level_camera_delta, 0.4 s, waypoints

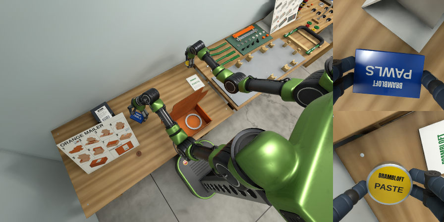R 226 972 868, 0 100 0, 28 0 -96, 49, tips 0 -33 145, 12 34 146, -12 33 146. L -142 924 373, -13 96 -26, -90 0 44, 78, tips 0 48 145, 12 -48 146, -12 -48 146. Base. Camera 1885, 4 91 41, 100 -5 0

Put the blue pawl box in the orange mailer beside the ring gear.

R500500500500500500485t500528492i500474492m500477493 L610468391498490508485t500467494i500528497m500528497 B500500500
